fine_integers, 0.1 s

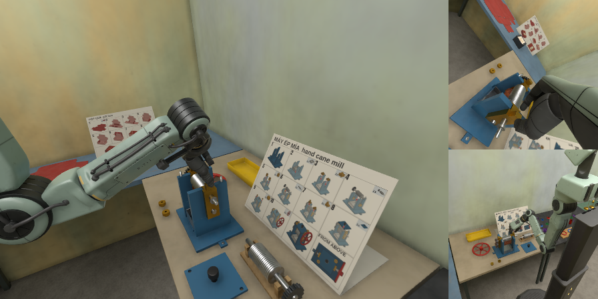R 515 39 214, 34 -4 -94, 11 99 0, 10, tips 20 35 148, 21 77 150, 8 52 89, -13 48 79. Base. Camera 261 -510 553, 47 79 -38, 83 -54 -10
51467,3894,21365,1594,27854,-264,1048,1979,3517,14811,2077,7726,14960,782,5224,8882,-1331,4825,7920,0,0,0

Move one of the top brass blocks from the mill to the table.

51461,3910,19973,1586,27833,-277,1421,1940,3279,14895,2050,7996,15035,772,5233,8967,-1329,4830,8009,-12,0,0
